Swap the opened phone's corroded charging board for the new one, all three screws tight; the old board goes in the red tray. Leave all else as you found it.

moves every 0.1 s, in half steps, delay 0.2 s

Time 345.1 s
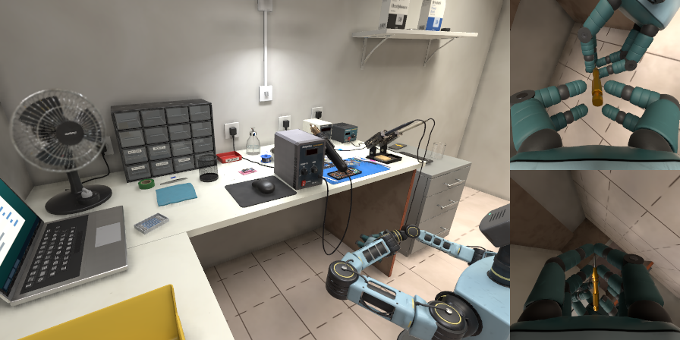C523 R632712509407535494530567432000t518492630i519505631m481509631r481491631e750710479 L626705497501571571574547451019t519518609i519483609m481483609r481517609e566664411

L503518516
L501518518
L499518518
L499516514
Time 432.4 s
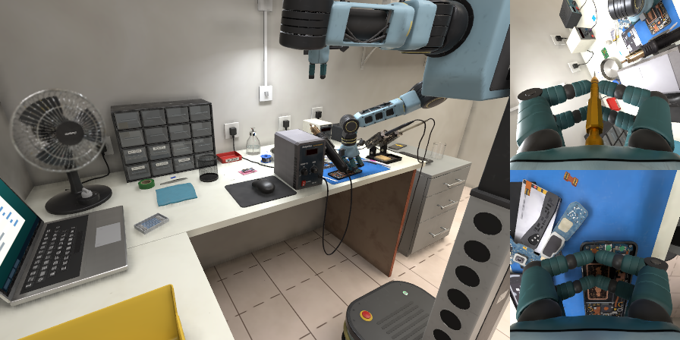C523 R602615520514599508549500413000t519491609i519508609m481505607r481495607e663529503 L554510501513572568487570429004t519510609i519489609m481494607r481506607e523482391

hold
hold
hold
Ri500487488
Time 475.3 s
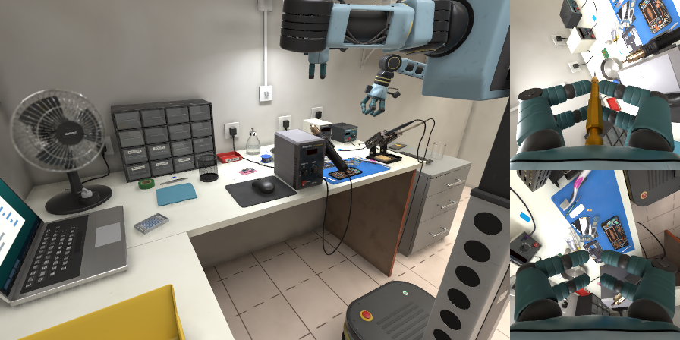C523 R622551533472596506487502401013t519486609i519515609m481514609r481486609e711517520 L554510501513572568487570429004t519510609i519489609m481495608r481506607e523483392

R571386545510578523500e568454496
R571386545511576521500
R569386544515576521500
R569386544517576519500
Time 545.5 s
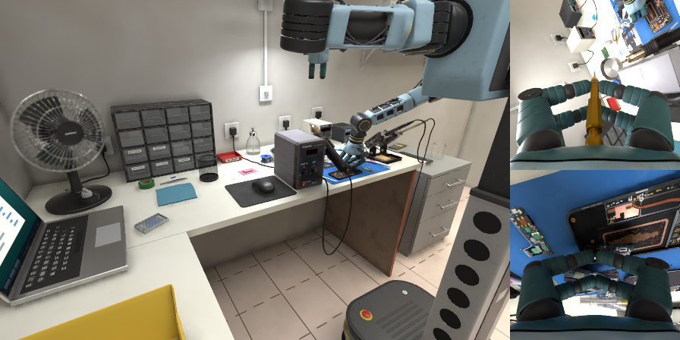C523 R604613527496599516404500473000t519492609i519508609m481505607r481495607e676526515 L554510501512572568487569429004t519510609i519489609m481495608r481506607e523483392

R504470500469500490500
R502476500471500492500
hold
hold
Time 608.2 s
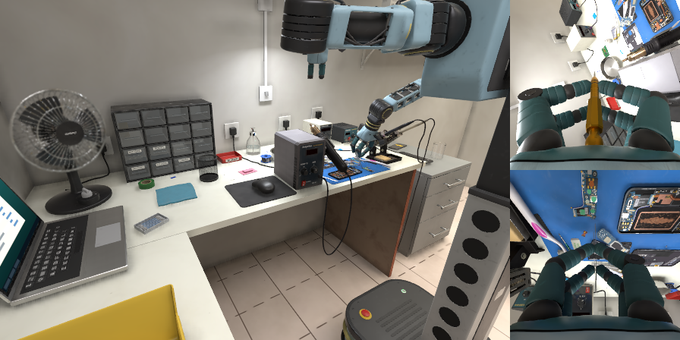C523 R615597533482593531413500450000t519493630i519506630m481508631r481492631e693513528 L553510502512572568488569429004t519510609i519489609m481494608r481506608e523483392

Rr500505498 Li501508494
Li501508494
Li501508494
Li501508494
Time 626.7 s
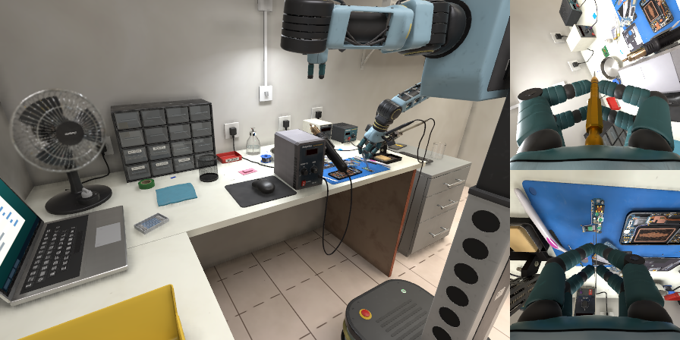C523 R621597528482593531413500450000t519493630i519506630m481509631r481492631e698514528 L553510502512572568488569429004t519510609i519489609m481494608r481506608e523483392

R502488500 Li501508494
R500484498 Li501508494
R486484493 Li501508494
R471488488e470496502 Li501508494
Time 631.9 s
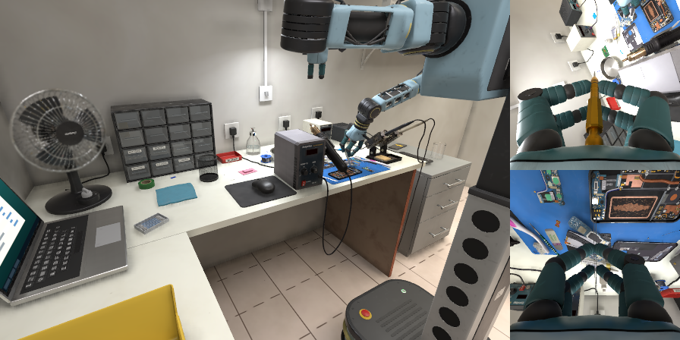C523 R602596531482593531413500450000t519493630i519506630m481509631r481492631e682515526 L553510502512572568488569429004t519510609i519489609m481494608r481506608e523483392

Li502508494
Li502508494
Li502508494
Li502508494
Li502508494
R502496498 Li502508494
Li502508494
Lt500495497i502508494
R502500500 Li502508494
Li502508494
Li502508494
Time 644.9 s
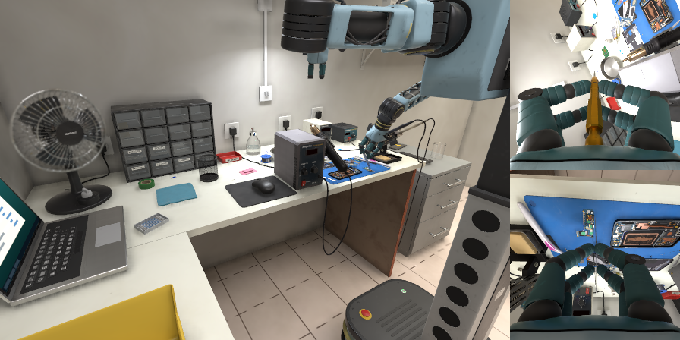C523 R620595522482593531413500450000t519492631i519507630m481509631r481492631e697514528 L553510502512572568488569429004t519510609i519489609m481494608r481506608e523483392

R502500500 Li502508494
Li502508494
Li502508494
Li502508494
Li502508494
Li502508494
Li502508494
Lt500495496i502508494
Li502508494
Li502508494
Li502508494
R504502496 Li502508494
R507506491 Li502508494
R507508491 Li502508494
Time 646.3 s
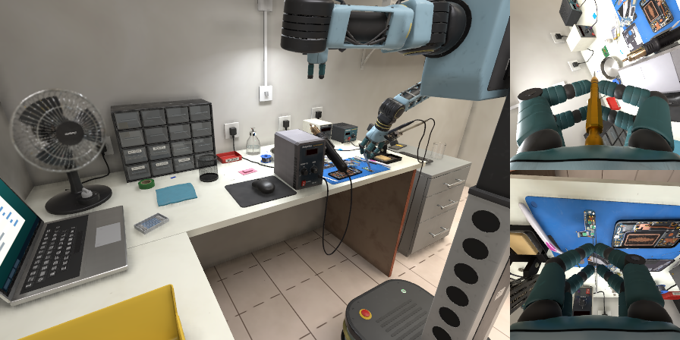C523 R620595522482593531413500450000t519492631i519507630m481509631r481492631e697514528 L553510502512572568488569429004t519510609i519489609m481494608r481506608e523483392

R506508494 Li502508494
Li502508494
R502504498 Li502508494
Li502508494
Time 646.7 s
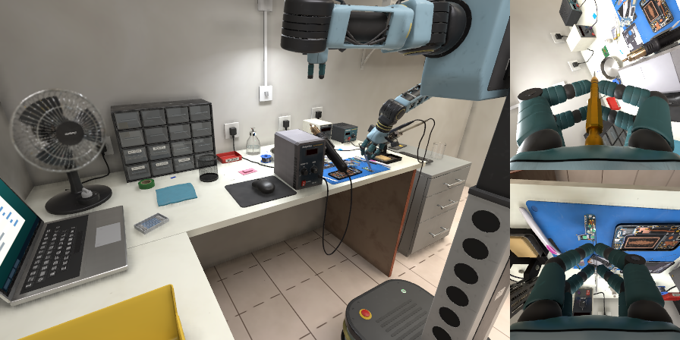C523 R621596521482593531413500450000t519492631i519507630m481509631r481492631e697514527 L553510502512572568488569429004t519510609i519489609m481494608r481506608e523483392

Li502508494
Li502508494
Li502508494
R502500500 Li502508494
Li502508494
Li502508494
Li502508494
Li502508494
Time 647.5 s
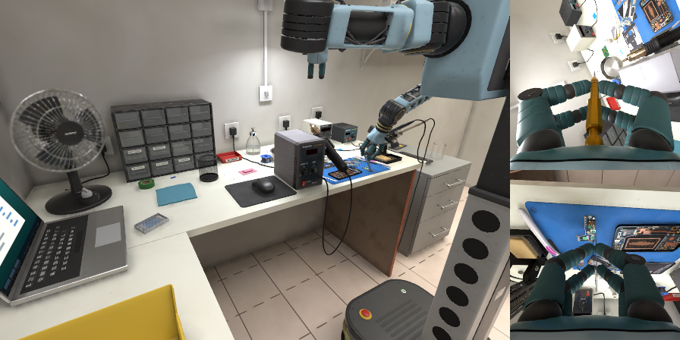C523 R621597521482593531413500450000t519492631i519507631m481509631r481492631e697515527 L553510502512572568488569429004t519510609i519489609m481494608r481506608e523483392

Li502508494
Li502508494
Li502508494
Li502508494
Li502508494
Ri500498500m500496499 Li502508494
Rt500502499i500498499m500496498r500504498 Li502508494
Li502508494
Ri500498499r500504499 Li502508494
Li502508494
Li502508494
Li502508494
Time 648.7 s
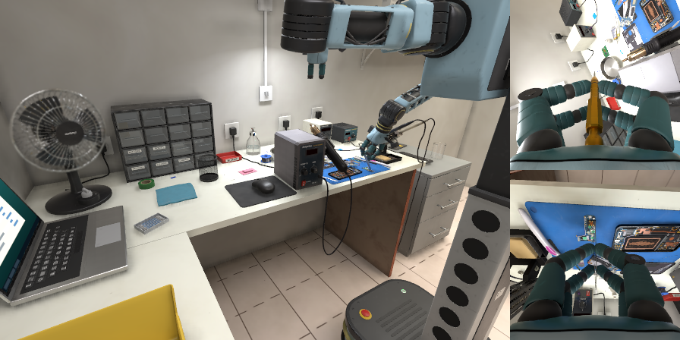C523 R621597521482593531413500450000t519493630i519506630m481509631r481492631e697515527 L553510502512572568488569429004t519510609i519489609m481494608r481506608e523483392

Li502508494
Li502508494
Li502508494
Li502508494
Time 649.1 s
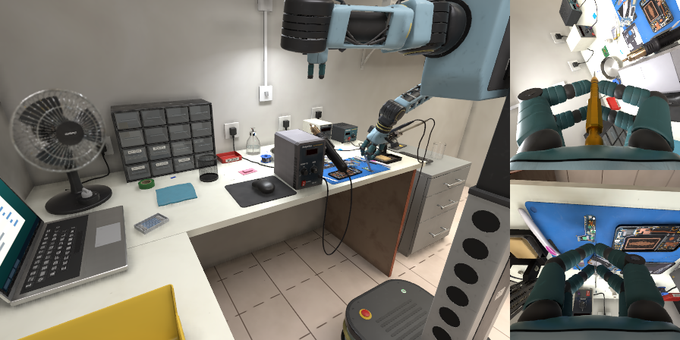C523 R621597521482593531413500450000t519493630i519506630m481509631r481492631e697515527 L553510502512572568488569429004t519510609i519489609m481494608r481506608e523483392

Ri500497499m500495498r500505498 Li502508494
Lt500495497i502508494
Li502508494
Li502508494
Li502508494
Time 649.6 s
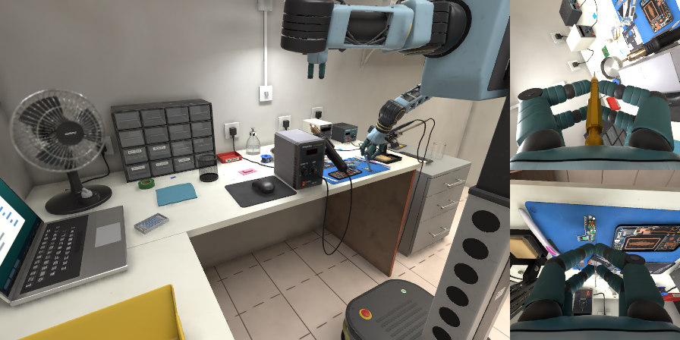C523 R621597521482593531413500450000t519492630i519506630m481509631r481493631e697515527 L553510502512572568488569429004t519510609i519489609m481494608r481506608e523483392

Li502508494
Li502508494
Li502508494
Li502508494
Li502508494
Li502508494
R502498498 Li502508494
R502496498 Li502508494
Li502508494
R502494500 Li502508494
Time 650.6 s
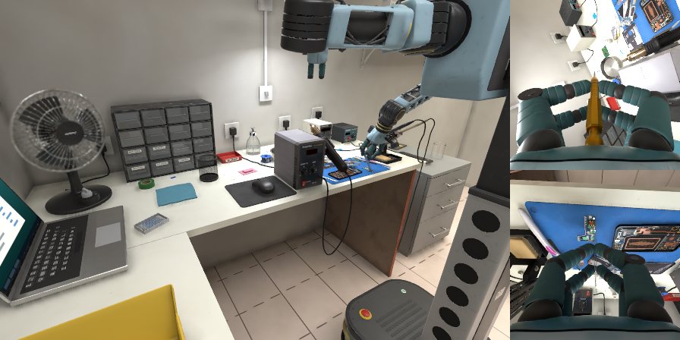C523 R621597521482593531413500450000t519492630i519506630m481509631r481493631e697515527 L553510502512572568488569429004t519510609i519489609m481494608r481506608e523483392

R502490500 Li502508494
R502488500 Li502508494
R494486500 Li502508494
R484486501 Li502508494
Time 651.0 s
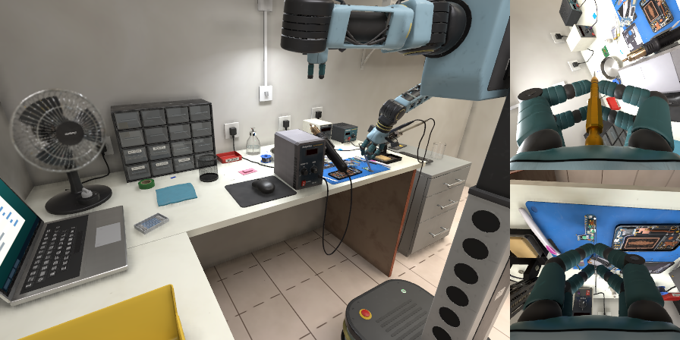C523 R621596521482593531413500450000t519492630i519506630m481509631r481493631e697514527 L553510502512572568488569429004t519510609i519489609m481494608r481506608e523483392

R470488502 Li502508494
R460492503 Li502508494
R466496502 Li502508494
Li502508494
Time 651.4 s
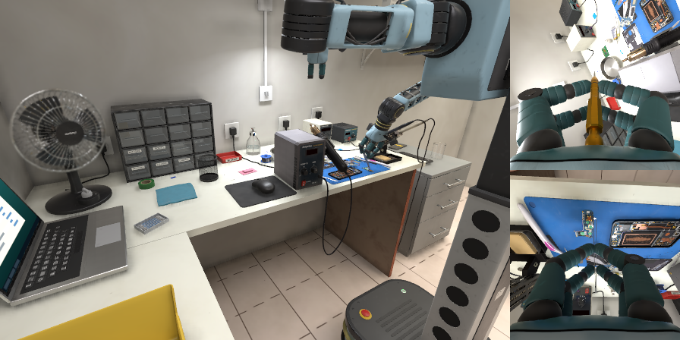C523 R618594522483593531413500450000t519492630i519506630m481509631r481493631e694514528 L553510502512572568488569429004t519510609i519489609m481494608r481506608e523483392

Li502508494
Li502508494
Li502508494
Li502508494
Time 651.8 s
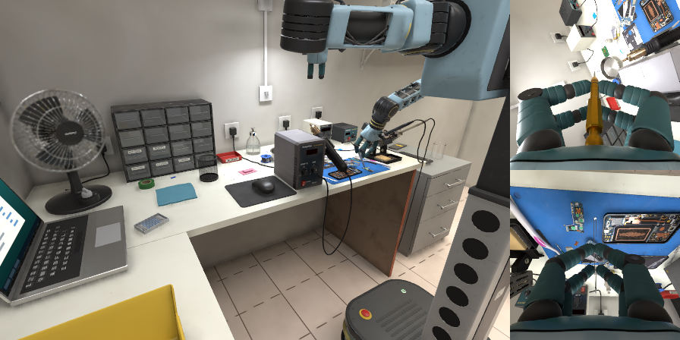C523 R614594522483593531413501450000t519492630i519506630m481509631r481493631e692514527 L553510502512572568488569429004t519510609i519489609m481494608r481506608e523483392

R496500498 Li502508494
R482498497 Li502508494
R472498494e468500498 Li502508494
R470502494 Li502508494
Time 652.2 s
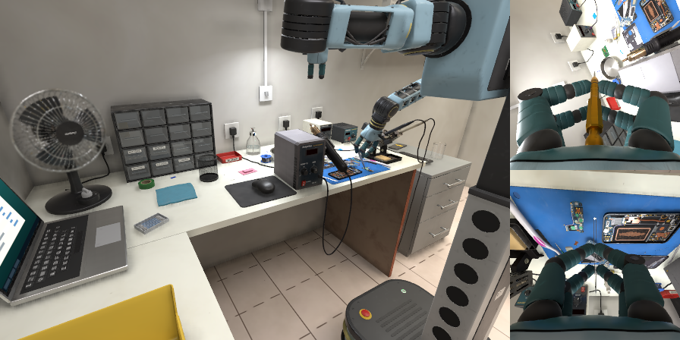C523 R613594522482593531413500450000t519492630i519506630m481509631r481493631e691515527 L553510502512572568488569429004t519510609i519489609m481494608r481506608e523483392

R476504494 Li502508494
Li502508494
Li502508494
Li502508494
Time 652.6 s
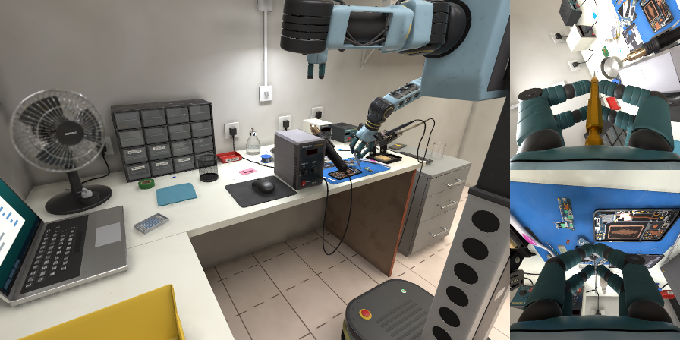C523 R609594521483593531413501450000t519492630i519506630m481509631r481493631e686515527 L553510502512572568488569429004t519510609i519489609m481494608r481506608e523483392

Li502508494
Li502508494
Li502508494
Li502508494
Li502508494
Li502508494
Li502508494
Li502508494
Li502508494
Li502508494
Li502508494
R502500500 Li502508494
R504502498 Li502508494
R504504496 Lt500495496i502508494
R506506496 Li502508494
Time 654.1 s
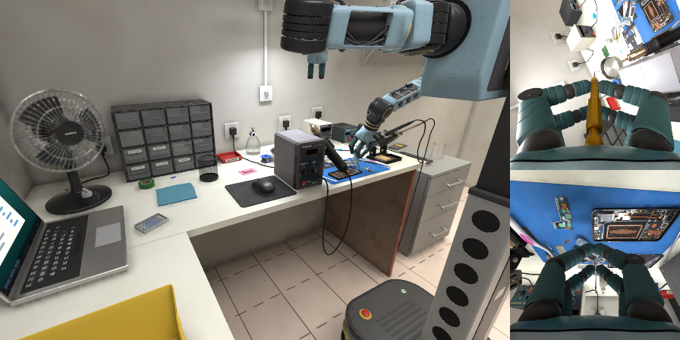C523 R609594521482593531413500450000t519492630i519506630m481509631r481493631e686515527 L553510502512572568488569429004t519510609i519489609m481494608r481506608e523483392

Li502508494
R504504498 Li502508494
Li502508494
Li502508494
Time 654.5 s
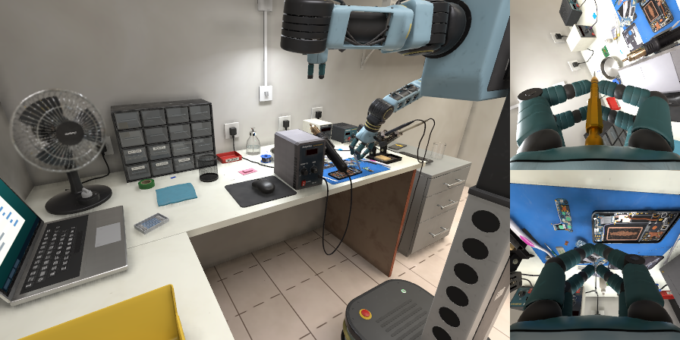C523 R609595521482593531413500450000t519492630i519506630m481509631r481493631e686516526 L553510502512572568488569429004t519510609i519489609m481494608r481506608e523483392

Li502508494
Li502508494
Li502508494
R502500500 Li502508494
Li502508494
Li502508494
Li502508494
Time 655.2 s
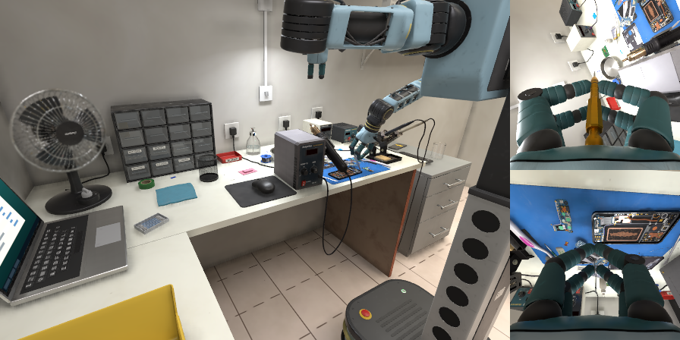C523 R609596521482593531413500450000t519492630i519506630m481509631r481493631e686516526 L553510502512572568488569429004t519510609i519489609m481494608r481506608e523483392

Li502508494
Li502508494
Li502508494
Li502508494
Li502508494
Li502508494
R502498498 Li502508494
R502496498 Li502508494
Li502508494
Li502508494
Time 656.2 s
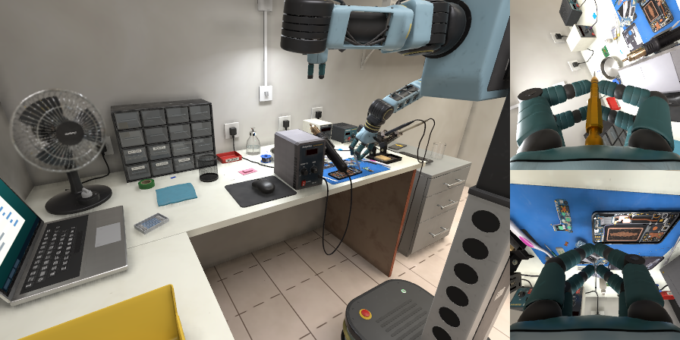C523 R609596521483593531413500450000t519492630i519506630m481509631r481493631e686516526 L553510502512572568488569429004t519510609i519489609m481494608r481506608e523483392

R502500500 Li502508494
Li502508494
Li502508494
Li502508494
Li502508494
Li502508494
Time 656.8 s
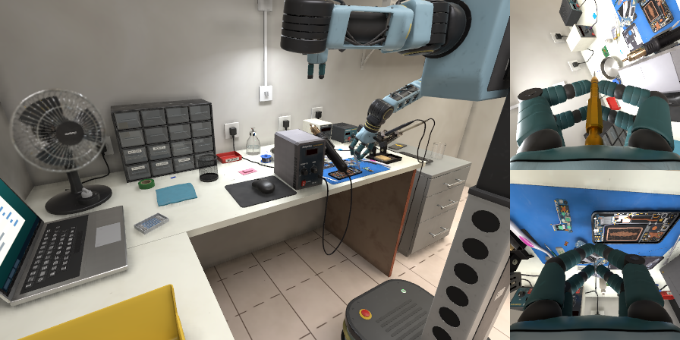C523 R609596521482593531413500450000t519492630i519506630m481509631r481493631e686516526 L553510502512572568488569429004t519510609i519489609m481494608r481506608e523483392

Li502508494
Li502508494
Li502508494
Li502508494
Li502508494
Li502508494
Li502508494
Lt500495497i502508494
Li502508494
Li502508494
R504498498 Li502508494
Li502508494
Li502508494
Li502508494
R502500500 Li502508494
Li502508494
Li502508494
R502500498 Li502508494
Li502508494
Li502508494
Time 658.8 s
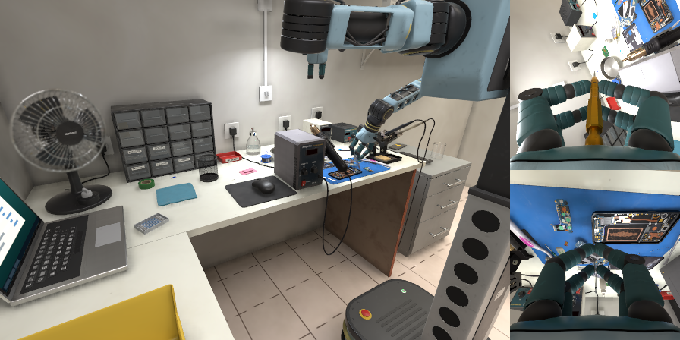C523 R609596520482593531413500450000t519492630i519506630m481509631r481493631e686516526 L553510502512572568488569429004t519510609i519489609m481494608r481506608e523483392

Li502508494
Li502508494
Li502508494
Li502508494
Li502508494
Li502508494
Li502508494
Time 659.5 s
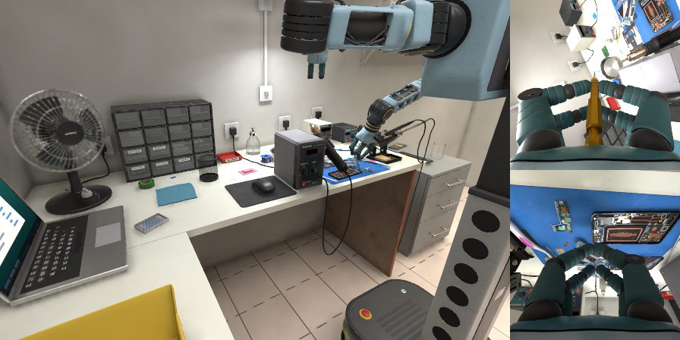C523 R609596520482593531413500450000t519492630i519506630m481509631r481493631e686516526 L553510502512572568488569429004t519510609i519489609m481494608r481506608e523483392

Li502508494
Li502508494
Li502508494
R502498500 Li502508494
R502496500 Li502508494
Li502508494
R504498500 Li502508494
Li502508494
Li502508494
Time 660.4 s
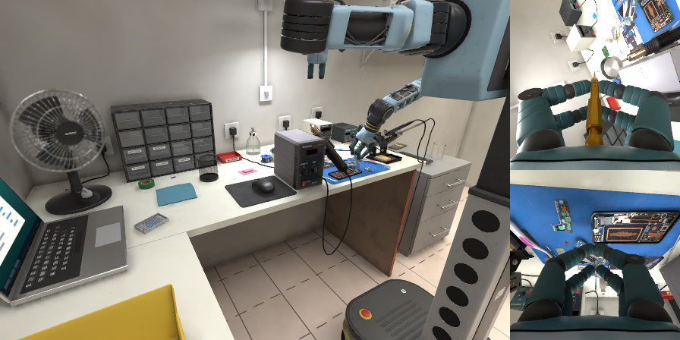C523 R609595520482593531413500450000t519492630i519506630m481509631r481493631e686516526 L553510502512572568488569429004t519510609i519489609m481494608r481506608e523483392

R502500498 Li502508494
Li502508494
Li502508494
Li502508494
Li502508494
Li502508494
Li502508494
Li502508494
Li502508494
Li502508494
Li502508494
Li502508494
Li502508494
R504500500 Li502508494
Li502508494
R504502500 Li502508494
R502502500 Li502508494
R502502500 Li502508494
Li502508494
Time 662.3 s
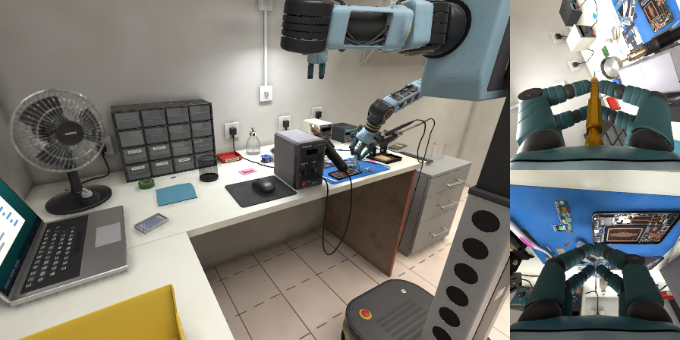C523 R609596520482593531413500450000t519492630i519506630m481509631r481493631e686516526 L553510502512572568488569429004t519510609i519489609m481494608r481506608e523483392

Li502508494
Lt500495496i502508494
Li502508494
Li502508494
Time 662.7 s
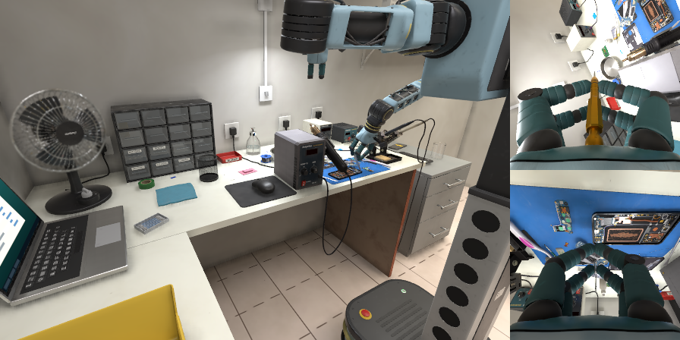C523 R609596520482593531413500450000t519492630i519506630m481509631r481493631e686516526 L553510502512572568488569429004t519510609i519489609m481494608r481506608e523483392

Li502508494
Li502508494
Li502508494
Li502508494
Li502508494
Li502508494
Li502508494
Li502508494
Li502508494
Li502508494
Li502508494
Li502508494
Ri500498499m500496498r500504498 Li502508494
Rm500497499r500503499 Li502508494
Rt500501500i500499500 Li502508494
Li502508494
Rm500497499 Li502508494
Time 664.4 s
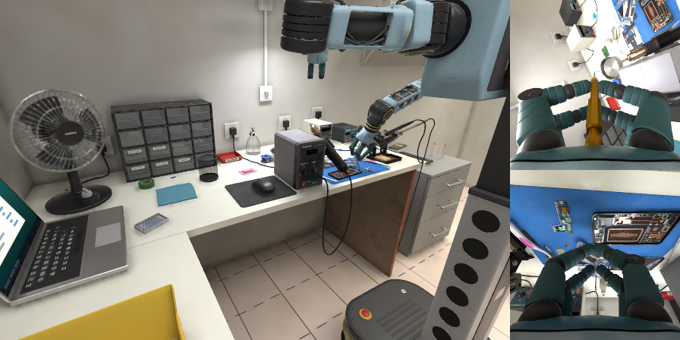C523 R609596520482593531413500450000t519492630i519506630m481509631r481493631e686516526 L553510502512572568488569429004t519510609i519489609m481494608r481506608e523483392

Rt500501500r500502499 Li502508494
Ri500499499 Li502508494
Li502508494
Li502508494
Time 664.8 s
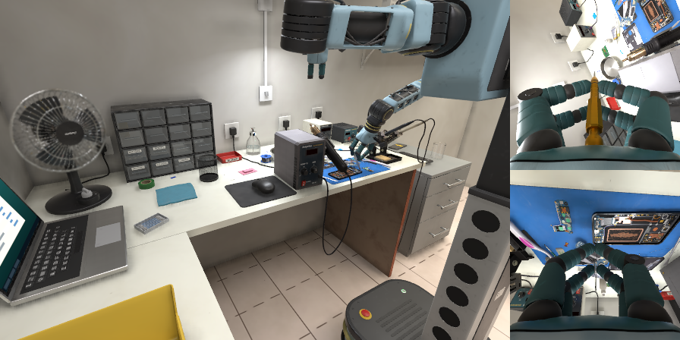C523 R609596520482593531413500450000t519492631i519507631m481509631r481492631e686516526 L553510502512572568488569429004t519510609i519489609m481494608r481506608e523483392

Li502508494
Li502508494
Ri500499500m500498499 Li502508494
Rt500500499 Li502508494
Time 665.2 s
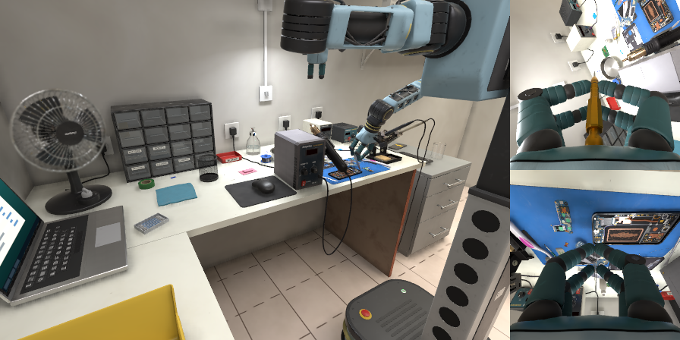C523 R609596520482593531413500450000t519492631i519507630m481509631r481492631e686516526 L553510502512572568488569429004t519510609i519489609m481494608r481506608e523483392

Rr500502499 Li502508494
Ri500499500 Li502508494
Li502508494
Li502508494
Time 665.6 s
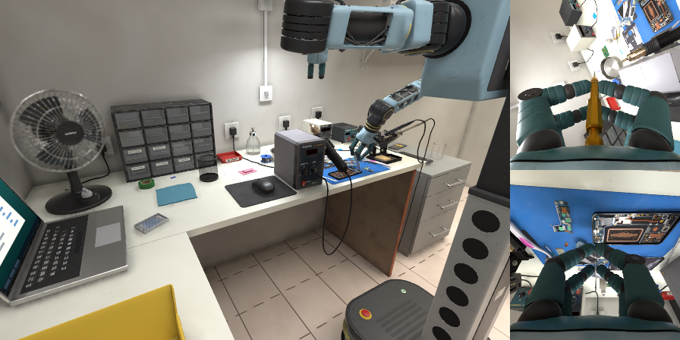C523 R609596520482593531413500450000t519492630i519507631m481509631r481492631e686516526 L553510502512572568488569429004t519510609i519489609m481494608r481506608e523483392

Li502508494
Li502508494
Rt500500501 Li502508494
Lt500495497i502508494
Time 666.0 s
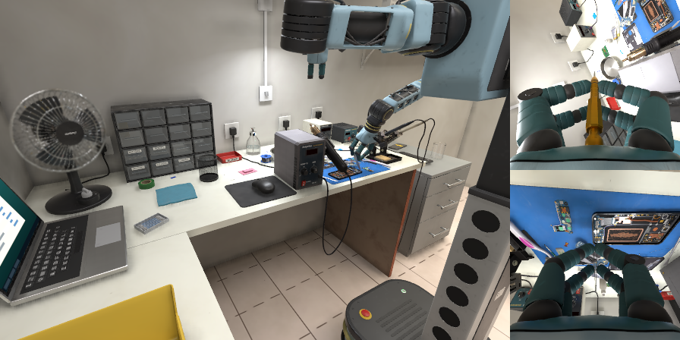C523 R609596520482593531413500450000t519492630i519507631m481509631r481492631e686516526 L553510502512572568488569429004t519510609i519489609m481494608r481506608e523483392

Li502508494
Rt500501500 Li502508494
Li502508494
Li502508494
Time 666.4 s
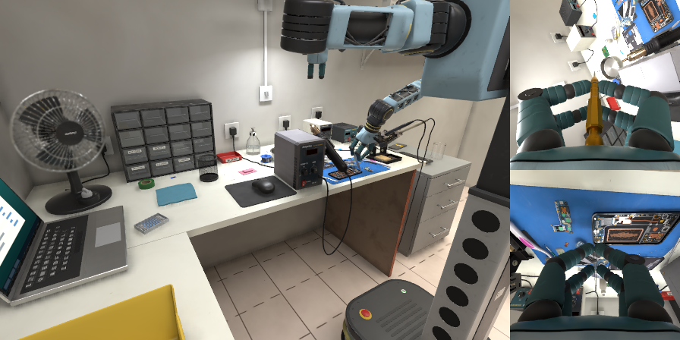C523 R609596520482593531413500450000t519492631i519507631m481509631r481492631e686516526 L553510502512572568488569429004t519510609i519489609m481494608r481506608e523483392

Li502508494
R502496500 Li502508494
R502492500 Li502508494
R500488502 Li502508494
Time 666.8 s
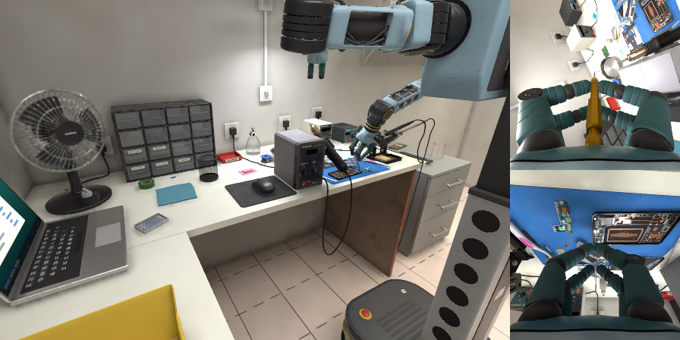C523 R609596520482593531413500450000t519492631i519507631m481509631r481492631e686516526 L553510502512572568488569429004t519510609i519489609m481494608r481506608e523483392

R500488504 Li502508494
Li502508494
Li502508494
R502498500 Li502508494
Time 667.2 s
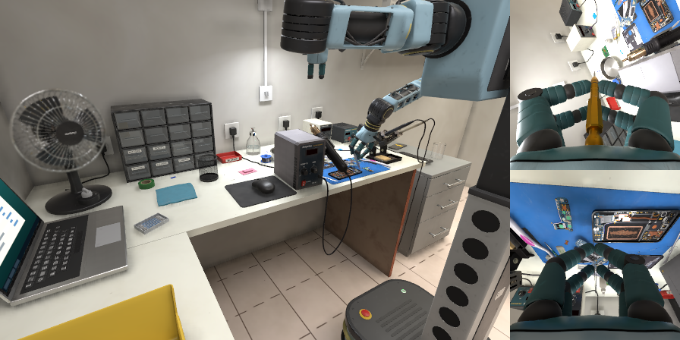C523 R609594521482593531413500450000t519492631i519507631m481509631r481492631e686515527 L553510502512572568488569429004t519510609i519489609m481494608r481506608e523483392

Li502508494
Li502508494
Li502508494
Rt500501499i500499499m500497499r500503499 Li502508494
Li502508494
Li502508494
Li502508494
Li502508494
Li502508494
Li502508494
Li502508494
Li502508494
Li502508494
R502500498 Li502508494
R504500496 Li502508494
R504502494 Li502508494
R506504494 Li502508494
R504506494 Li502508494
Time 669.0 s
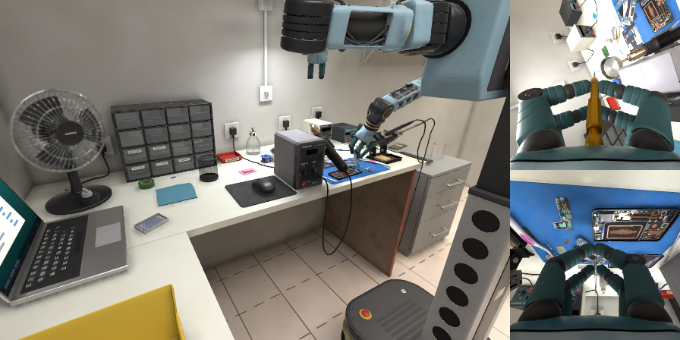C523 R609594521482593531413500450000t519492630i519507630m481509631r481492631e686515526 L553510502512572568488569429004t519510609i519489609m481494608r481506608e523483392

R504506496 Li502508494
Li502508494
Li502508494
Li502508494
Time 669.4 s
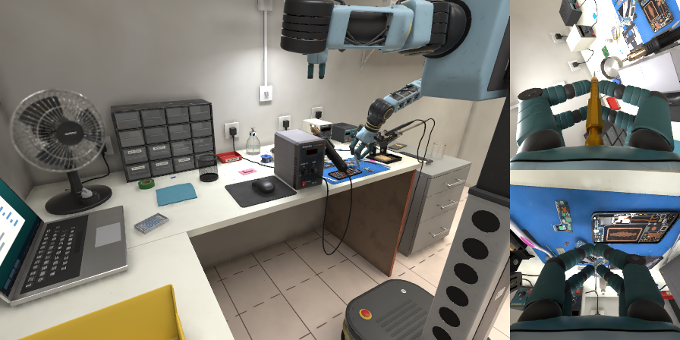C523 R609595520483593531413500450000t519492630i519507630m481509631r481492631e686516526 L553510502512572568488569429004t519510609i519489609m481494608r481506608e523483392

Li502508494
Li502508494
Li502508494
Li502508494
Li502508494
Li502508494
Li502508494
Li502508494
Li502508494
Li502508494
Li502508494
Li502508494
Rt500501500i500498500m500496499r500504499 Li502508494
Ri500498499 Li502508494
Rr500504498 Lt500495496i502508494
Ri500498499 Li502508494
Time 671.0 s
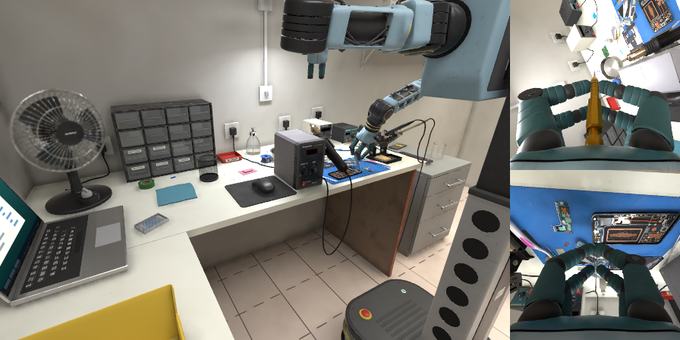C523 R609596520482593531413500450000t519492631i519507630m481509631r481492631e686516526 L553510502512572568488569429004t519510609i519489609m481494608r481506608e523483392

Li502508494
Li502508494
Li502508494
Li502508494
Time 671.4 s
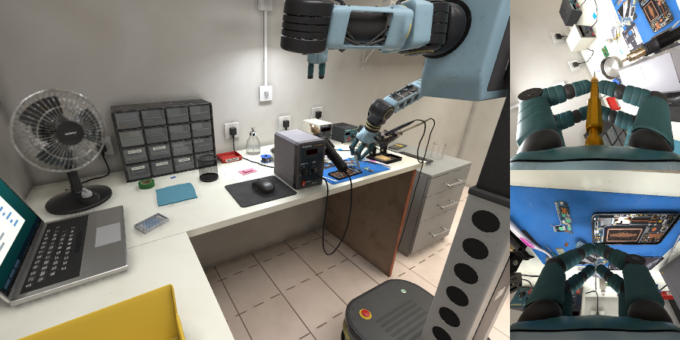C523 R609596520482593531413500450000t519492631i519506630m481509631r481493631e686516526 L553510502512572568488569429004t519510609i519489609m481494608r481506608e523483392

Li502508494
Li502508494
Rt500503499i500496499m500494498r500505498 Li502508494
Rt500505498i500493497m500491496r500509496 Li502508494
Rt500502499i500496499m500495498r500505498 Li502508494
Ri500497499 Li502508494
Rm500496498 Li502508494
Li502508494
Li502508494
Li502508494
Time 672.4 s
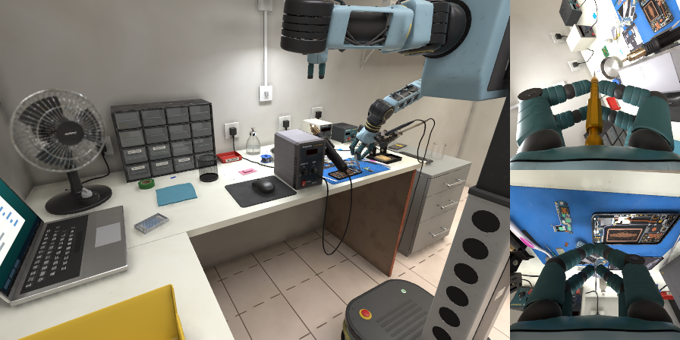C523 R609596520482593531413500450000t519493631i519506630m481509631r481493631e686516526 L553510502512572568488569429004t519510609i519489609m481494608r481506608e523483392

Li502508494
Li502508494
Li502508494
Li502508494
Li502508494
Li502508494
Ri500498499m500496499r500504499 Li502508494
Rt500501500i500499499m500497499r500503499 Li502508494
Li502508494
Rm500497499r500502499 Li502508494
Rt500500499i500499500m500498499 Li502508494
Li502508494
Li502508494
Rt500501500i500499500 Li502508494
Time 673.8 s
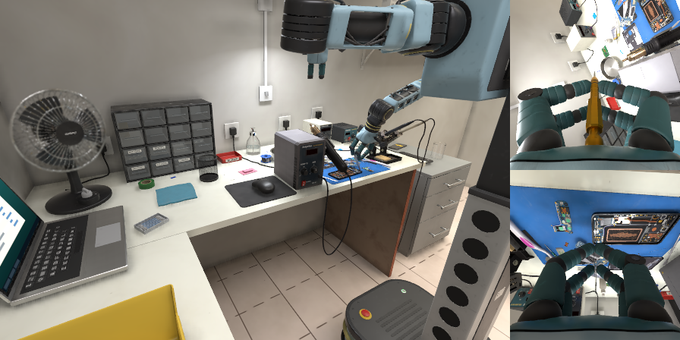C523 R609596520482593531413500450000t519492631i519507630m481509631r481492631e686516526 L553510502512572568488569429004t519510609i519489609m481494608r481506608e523483392

Rt500501500 Li502508494
Li502508494
Rr500502499 Li502508494
Li502508494
R502496500 Li502508494
R502494500 Lt500495497i502508494
R500490502 Li502508494
R500488504 Li502508494
Li502508494
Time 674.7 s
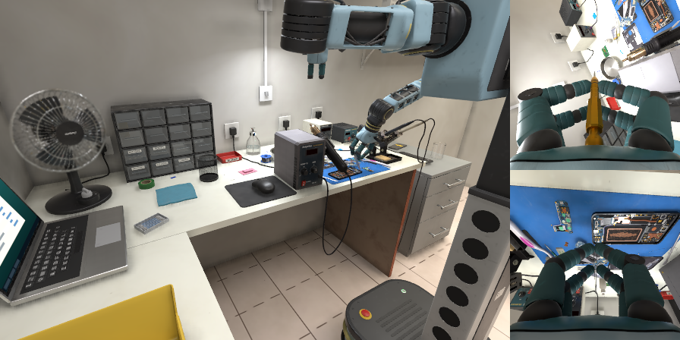C523 R609595520482593531413500450000t519492630i519507631m481509631r481492631e686516526 L553510502512572568488569429004t519510609i519489609m481494608r481506608e523483392

Li502508494
Li502508494
R502498500 Li502508494
Li502508494
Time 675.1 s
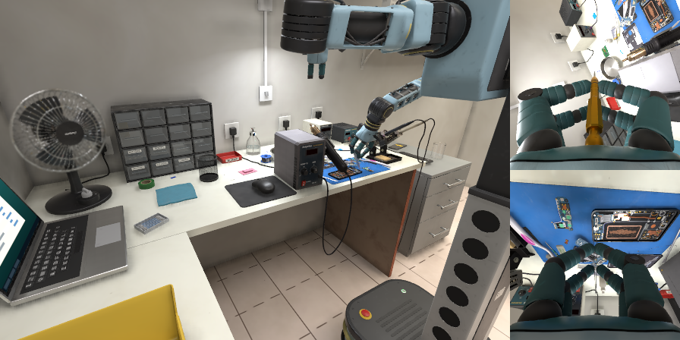C523 R609594521482593531413500450000t519492630i519507631m481509631r481492631e686515527 L553510502512572568488569429004t519510609i519489609m481494608r481506608e523483392

Li502508494
R502496498r500503499 Li502508494
R502492498i500499499 Li502508494
R502490500500488500500m500497499 Li502508494
R502490504500464502500 Li502508494
R502494506502440502500 Li502508494
R503496508502426504500e531462520 Li502508494
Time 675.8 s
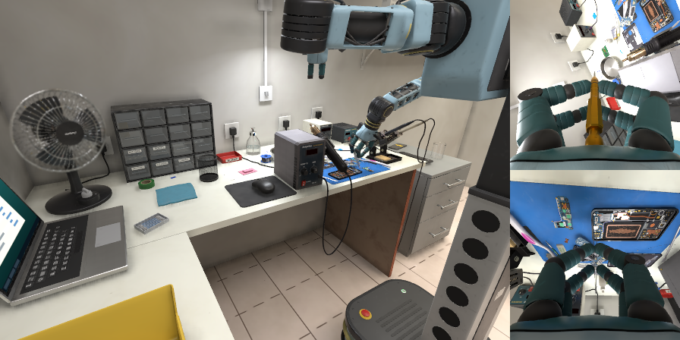C523 R609593521482593531415500448000t519492630i519507630m481509631r481492631e687514527 L553510502512572568488570429004t519510609i519489609m481494608r481506608e523483392

R504498506502420504500 Li502508494
R506498506500418504500 Li502508494
R508498505500418504500 Li502508494
R508498505500418504500 Li502508494
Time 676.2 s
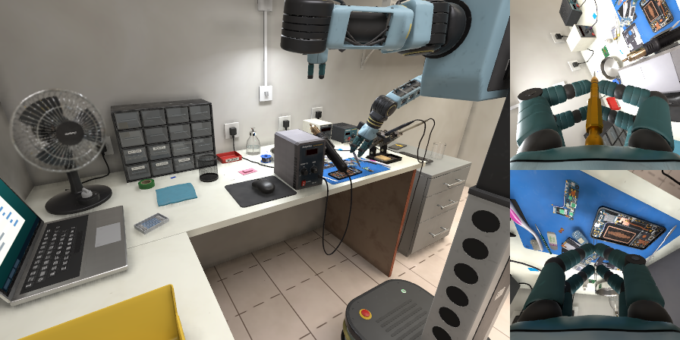C523 R609593521471593524437500423000t519492630i519507630m481509631r481492631e691510529 L553510502512572568488570429004t519510609i519489609m481494608r481506608e523483392

R510498505500418504500 Li502508494
R512496505500420504500 Li502508494
R512496505500418504500 Li502508494
R514496507500418504500 Li502508494
